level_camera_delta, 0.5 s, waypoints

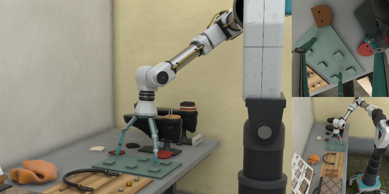R -11 453 1539, -6 99 -9, 100 6 -7, 175, tips 0 -96 199, 84 48 200, -84 48 200. Base. Camera 477, 0 15 99, 100 0 0

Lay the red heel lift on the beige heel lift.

R547500463500500500500t500500500i500500500m500500500 B500500500
